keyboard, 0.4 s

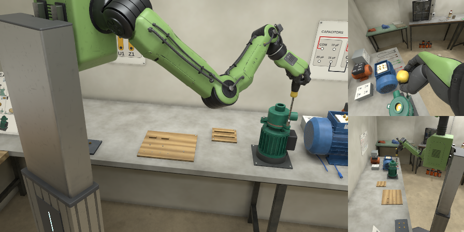R 463 386 1064, 36 80 48, 71 10 -70, 25, tips 14 24 124, 23 65 125, 6 64 124, -10 43 56. Base. Camera 767, 1 46 89, 100 -2 0

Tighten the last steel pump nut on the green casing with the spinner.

> d2 r1 w2 k16 q13 j14 z8 thumb 0 -3 0 index 0 4 0 middle 0 4 0
